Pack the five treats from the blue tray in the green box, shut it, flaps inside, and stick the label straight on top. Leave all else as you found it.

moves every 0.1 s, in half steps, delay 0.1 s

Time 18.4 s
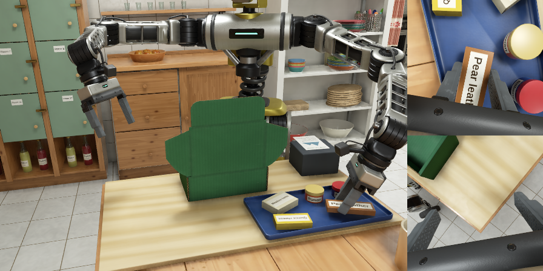C520 R442578475536591482454500411110e418521557 L582616440460591508518500598039e631540500

L495432551500476500500
L493460568502466501500
L485480575502462501500e557474546
L477484573502462501500e543478539
L468488569502464501500e531484531
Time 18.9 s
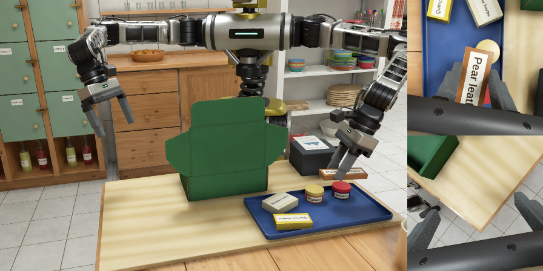C520 R442578475536591482454500411110e418521557 L580603456460592496491500600039e648531512

L462490566501464503500
L457492564502462501500
L452494561500460500500
L450496560500462500500
L449498562502462501500
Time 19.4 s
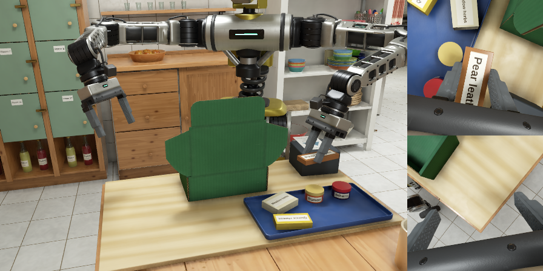C520 R442578475536591482454500411110e418521557 L569600474463591482457501590039e651530515

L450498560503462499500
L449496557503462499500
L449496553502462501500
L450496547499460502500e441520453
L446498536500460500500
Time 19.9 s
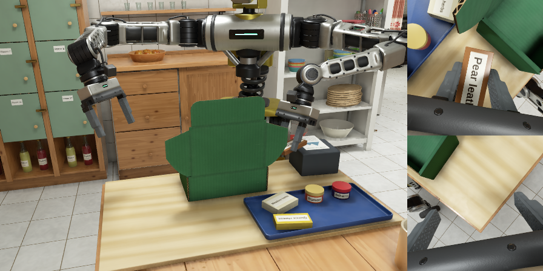C520 R442578475536591481454500411110e418521557 L556599489472591471428500570039e640534505

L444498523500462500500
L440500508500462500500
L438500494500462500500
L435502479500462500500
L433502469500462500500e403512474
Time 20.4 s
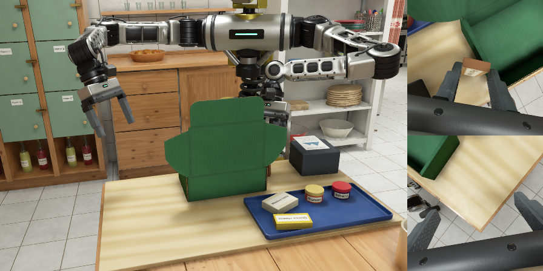C520 R442578475536591482454500411110e418521557 L540599492484591463408500540039e615542494

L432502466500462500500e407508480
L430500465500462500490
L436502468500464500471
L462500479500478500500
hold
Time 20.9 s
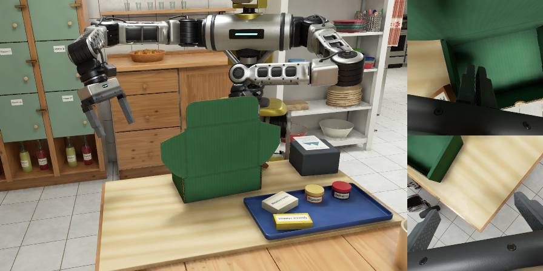C520 R442578475536591482454500411110e418521557 L522600484498592460400501507000e593544491

hold
L507496508498508504540
L514492516499516506540
L521488524497524510540
L527486531496532513540
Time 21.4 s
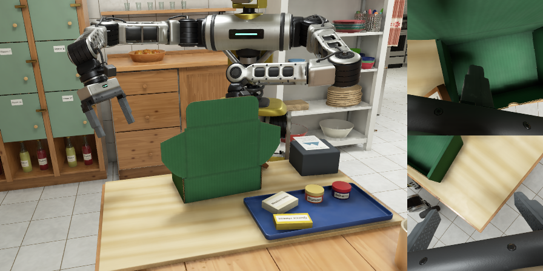C520 R442578475536591481454500411110e418521557 L524598486492591460401497513000e600543491

L529484537496534516540
L529484537496534516535
L531488536497534514500
L532492534497536514500
L531500531495536515500
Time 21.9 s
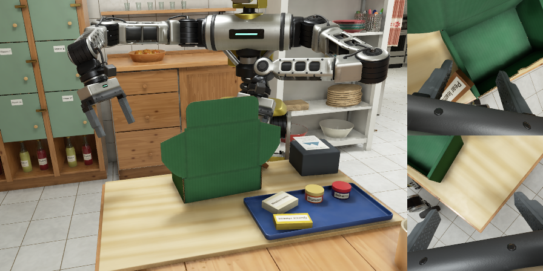C520 R442578475536591481454500411110e418521557 L532594495467587463412485544066e622542496

L533508528495534515500
L535518524497534514500e584492551
L536524522497534514500e581490556
L537530521496534516500e575488560
L535530520496534516500
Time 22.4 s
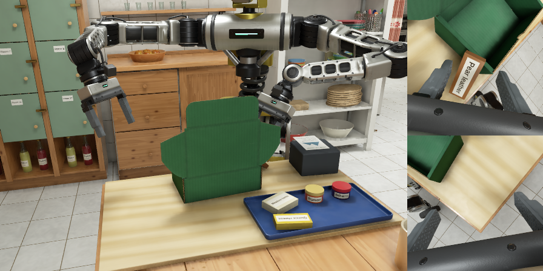C520 R442578475536591481454500411110e418521557 L541599502445579475433476571066e644540510

L530524515496528512500
L521518511498520508500
L511510505499510506500
hold
hold
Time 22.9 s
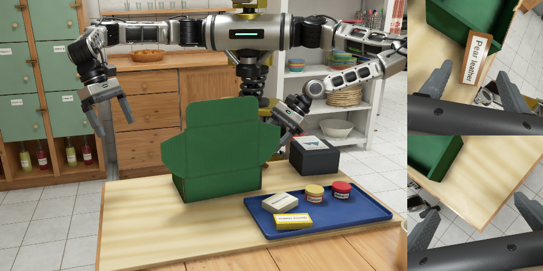C520 R442578475536591481454500411110e418521557 L547603505434573484450473582066e651538517

hold
L490514497
L480528495
L474534494
L472534493
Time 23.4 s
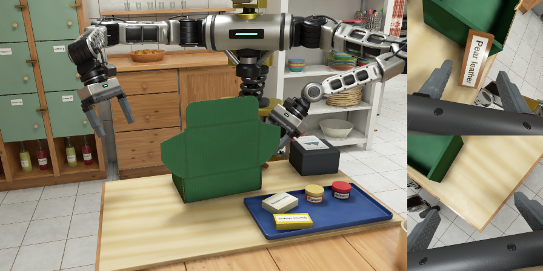C520 R442578475536591481454500411110e418521557 L544607504434573484450473582066e648542514

L474534494
L478530496
L486518497
hold
hold
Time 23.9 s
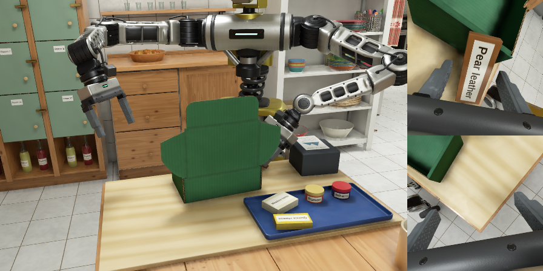C520 R442578475536591481454500411110e418521557 L539614503434573484450472582066e643548511

L502500501500502500465
hold
hold
hold
hold
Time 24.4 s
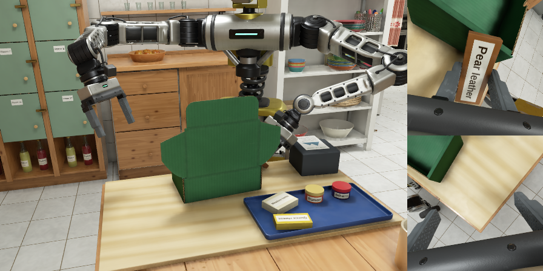C520 R442578475536591481454500411110e418521557 L539615503434573485451472583039e643547511

hold
L504478500e505482498
L506454501e508468497
L501440498502502492500e500452482
L496438496502506483500e480446468
L486450493504512475500e459444453
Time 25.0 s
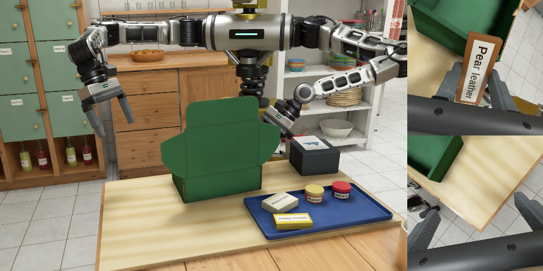C520 R442578475536591482454500411110e418521557 L539603503438577486451475583039e642538507

L479468492504514469500e436450444
L477476488504514466500e423450444
L474478485504514466500e420448449
L467482481504514466500
L454488475504512466500
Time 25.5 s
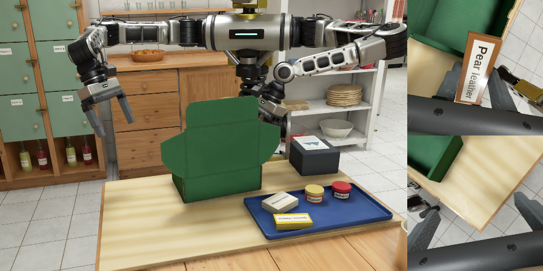C520 R442578475536591481454500411110e418521557 L533596499463593496456487589039e622525494

L436498466503512468500
L424506460502512470500
L419514457503512472500
L415516455502510474500
L415516455501510476500
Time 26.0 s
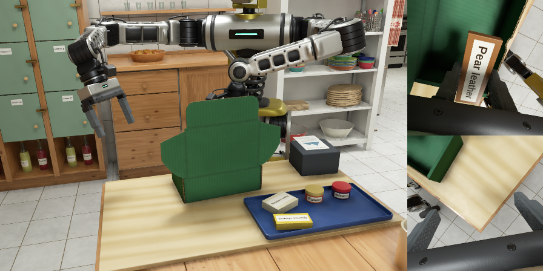C520 R442578475536591481454500411110e418521557 L512598489491600501464496593039e587523489

L420516458500510478500
L436516463500508482500
L452512471500504487500
L473506482499502493500
hold
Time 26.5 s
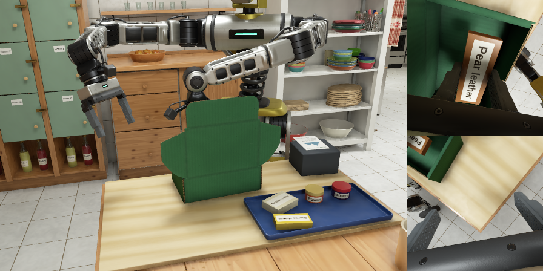C520 R442578475536591481454500411110e418521557 L496601482507600503470499595039e561529496

hold
hold
hold
hold
L500522500
L500544500
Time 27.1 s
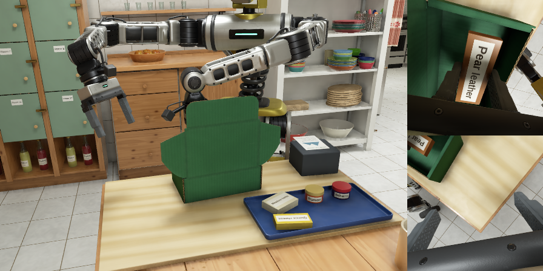C520 R442578475536591481454500411110e418521557 L497601481507600502470500595039e561530497

L500564500
L500572500
L500568500
L500556500
L500542500
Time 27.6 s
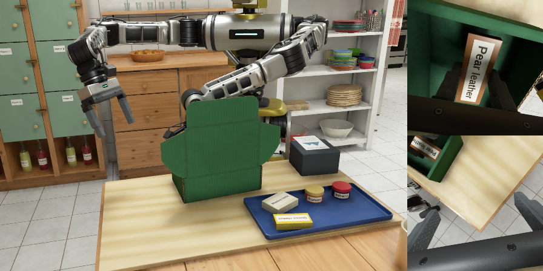C520 R442578475536591482454500411110e418521557 L497618481507600502470500595039e558540500

L500532500500500500512
L500518500
hold
hold
hold
hold
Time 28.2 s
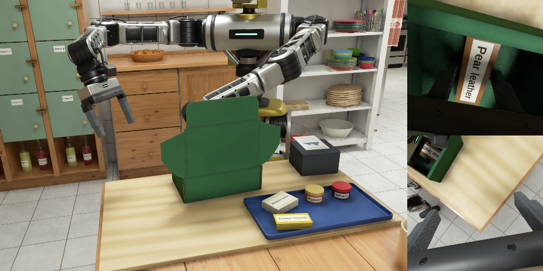C520 R442578475536591481454500411110e418521557 L497624481507600502470500595051e557543501

L498474499
L498446499
L500418500
L507404504499498502520
L531412513496490503500
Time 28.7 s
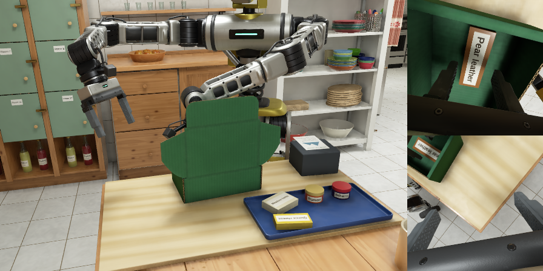C520 R442578475536591481454500411110e418521557 L497608481506600501469500595063e561533497

L560436528494480504500
L581464538492472507500
L594486545491468509500
L599496547489466508500e598462487
L602498546489464508500
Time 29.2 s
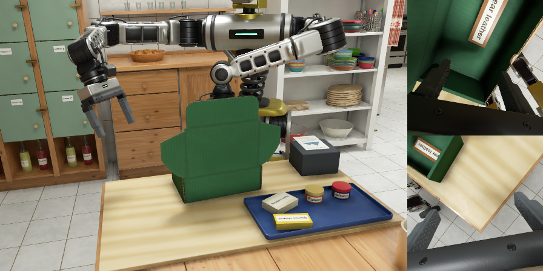C520 R442578475536591482454500411110e418521557 L519599491500600493446506584071e587520489

L603496540489464508500
L603498531489464508500
L602500515489464508500
L602500497489464508500
L599502476489464508500e605498532
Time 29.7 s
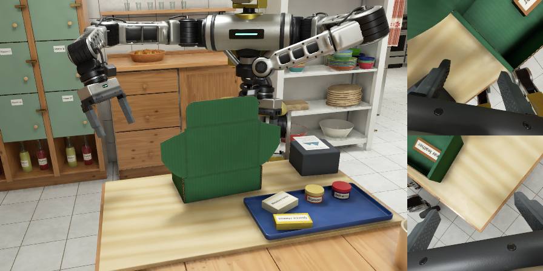C520 R442578475536591481454500411110e418521557 L546598496495598481421508561071e614516492

L597502459489464508500e605498541
L593502444489466508500e597504548
L591502434489466508500
L591502429487466507500
L590504431487466507500
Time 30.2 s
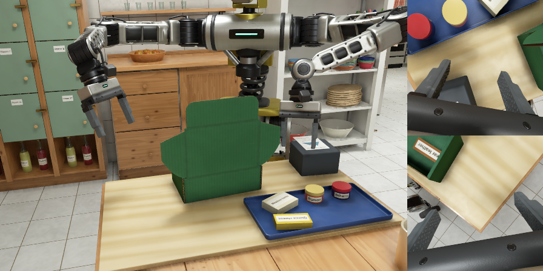C520 R442578475536591481454500411110e418521557 L572598480495595469405505531071e641518505

L589508430487466507500
L584510430489468508500
L567516442490474506500
L545520460494482504500
L522514478
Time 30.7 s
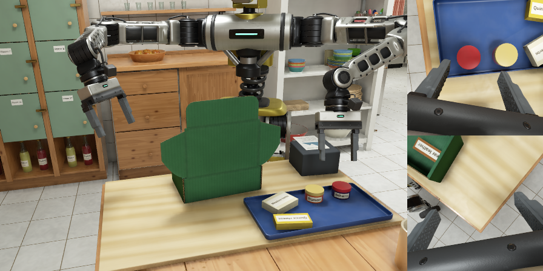C520 R442578475536591481454500411110e418521557 L591602464498592460400500506071e651522515

L506504492497498501500
hold
hold
hold
hold
L498524495
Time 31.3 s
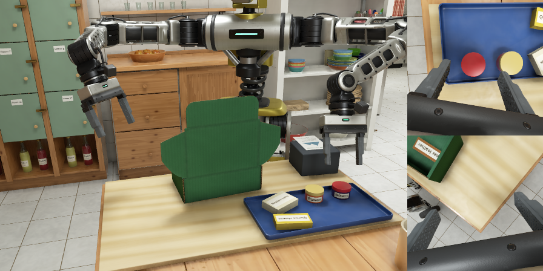C520 R442578475536591481454500411110e418521557 L592602463498591459400500505071e652523516

L499548488
L500562487
L499562488
L499556493
L499544497
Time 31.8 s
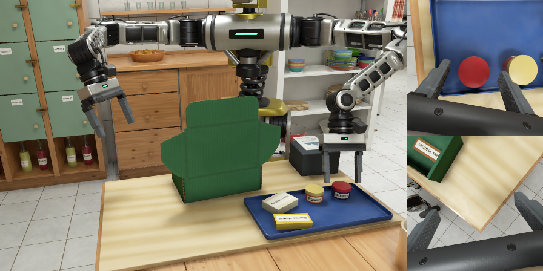C520 R442578475536591481454500411110e418521557 L591617460498591459400500505071e647528510

L500524500500500500500
hold
L500500500
L500500500500500500469
hold
hold
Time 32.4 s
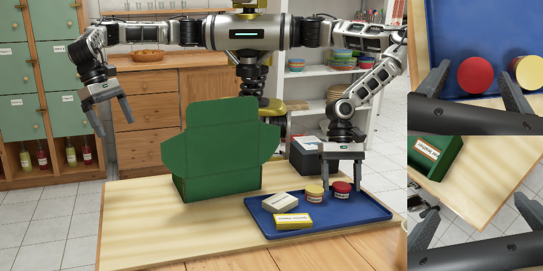C520 R442578475536591481454500411110e418521557 L591620460498591459400500505049e646530510

hold
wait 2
L500478500500500500490
L499452502
L497426510500498500500
Re500502500 L493416523500494500500e519466521
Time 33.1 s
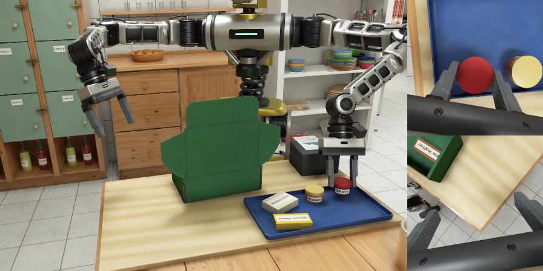C520 R442578475536591482454500411110e418521557 L591613461498591459400500504047e649527513

L479428547500488500500
L463450569501484498500
L442470572501482498500
L426482564500480500500
L416490556500478500500e418498428
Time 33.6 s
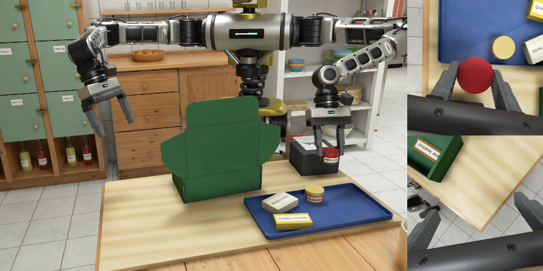C520 R442578475536591481454500411110e418521557 L582598475504591459400500491047e644523508

L412492550500478500500e399498425
L408492546500480500500
L406494540502480501500
L403496530502478501500
L401496515500478500500e381512465
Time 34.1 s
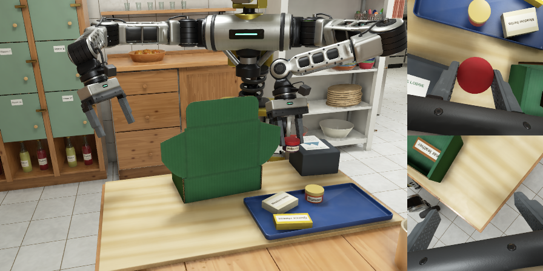C520 R442578475536591481454500411110e418521557 L557596488512591461404500472047e614526491

L400498499500478500500e381510479
L401502484500478500500e396512488
L406504469499480502500e403514498
L413504459499482502500
L429502462499484502500
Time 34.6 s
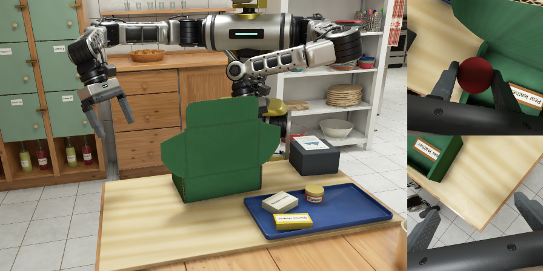C520 R442578475536591482454500411110e418522557 L531597485520591464412500452047e586529489

L451502473499490502500
L475500483499496502500
hold
hold
hold
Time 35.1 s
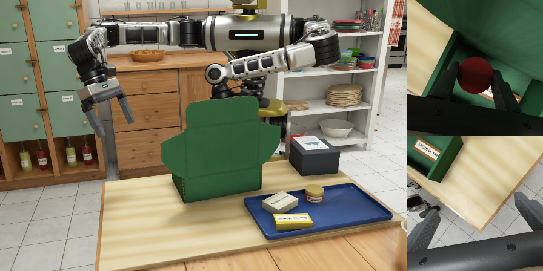C520 R442578475536591481454500411110e418522557 L522597481521591466416500446047e580530490

hold
L500520500
L500544500
L500564500
L500572500
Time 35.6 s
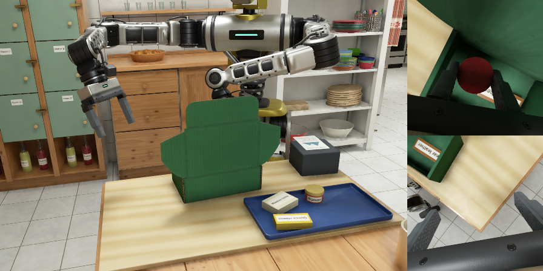C520 R442578475536591481454500411110e418522557 L522603480522591466416500447047e579535491

L500568500
L500556500
L500542500
L499532502500500500513
L500518500
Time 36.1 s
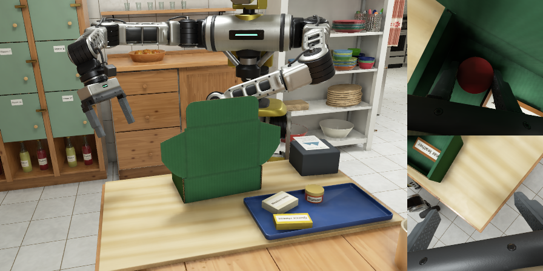C520 R442578475536591481454500411110e418522557 L522619480522591466416500447047e577543493

hold
hold
hold
hold
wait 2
L500476500
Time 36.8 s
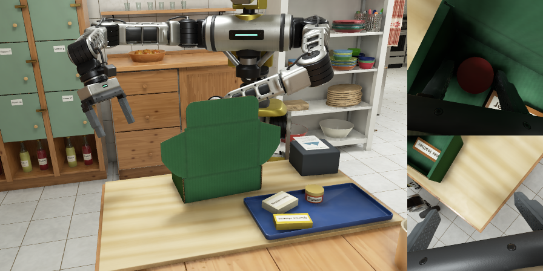C520 R442578475536591481454500411110e418522557 L522620480522591466415500447060e577543493

L500448500
L500420500
L505406503500500500519
L527412513502506501500e538446487
L554434527503514499500e564452487
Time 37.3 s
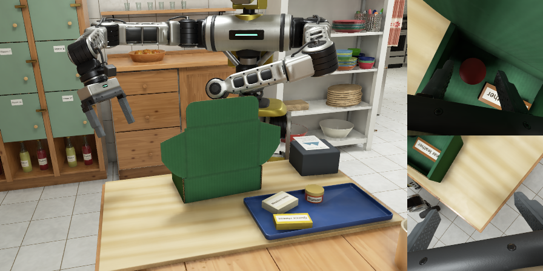C520 R442578475536591481454500411110e418521557 L523602481521591465415499447079e582532490

L578464537504522500500e585466491
L592488544504526500500
L598498546504526500500
L598500542506526501500
L601502526507530499500
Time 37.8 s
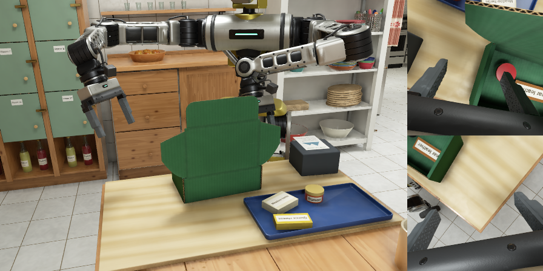C520 R442578475536591482454500411110e418521557 L545595491513593465406500467079e608526490

L603504504507532499500e631484543
L594506473506532501500e626478556
L580506444506532501500e614486563
L562508421506530501500e582490555
L546512409504528500500
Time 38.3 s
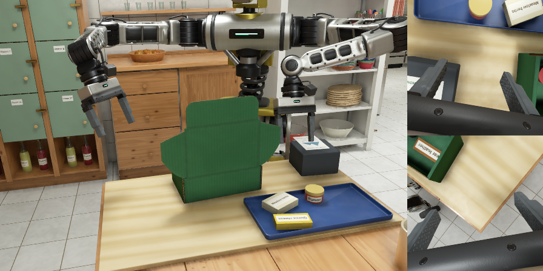C520 R442578475536591481454500411110e418521557 L570596485502595468400501496079e639522504

L526516399504528500500
L509520402504528500500
L493520420502524501500
L486518444502516501500
L487510471500508500500
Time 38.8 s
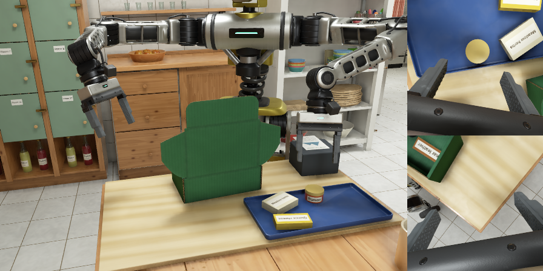C520 R442578475536591482454500411110e418521557 L573601461494596473402500519079e638524503

L494502490
hold
L500500500500500500500
hold
hold
